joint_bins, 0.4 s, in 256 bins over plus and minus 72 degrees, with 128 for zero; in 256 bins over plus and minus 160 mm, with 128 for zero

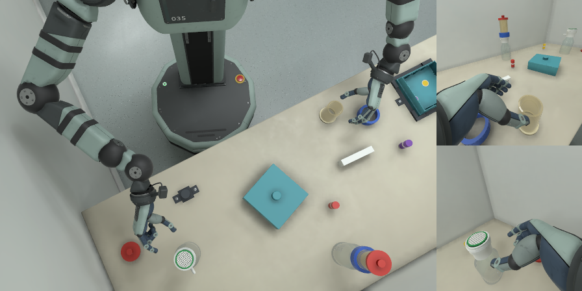R joints 58 41 101 97 5 53 -28, 640 -123 950, 58 58 -56, 70 -71 -1, 38, tips 13 5 105, 13 73 105, 5 37 62, -8 34 55. L joints 76 108 51 99 -7 -33 -63, 301 443 873, 13 -69 -71, -98 -18 -1, 66, tips 13 0 104, 18 -79 105, 3 -79 105, -10 -79 102. Torso joints 785. Base. Camera 608 16 1906, -21 2 -98, 8 100 1

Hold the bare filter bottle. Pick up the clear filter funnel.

116 121 108 110 72 106 115 118 128 128 128 128 128 128 128 128 128 128 128 128 128 128 128 128 128 128 128 210 128 128 128 128 128 128 128 128 128 128 128 128 128 128 128 128
